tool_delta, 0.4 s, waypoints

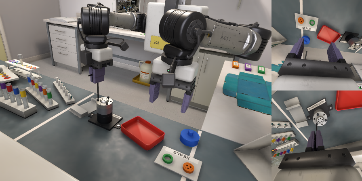R -110 241 541, 0 100 0, 74 0 -67, 3. L 100 225 393, 0 100 0, -87 0 49, 72. Base. Camera 414, 3 46 89, 100 -6 0

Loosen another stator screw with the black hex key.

R500500500500500601497 L500500500 B500500500
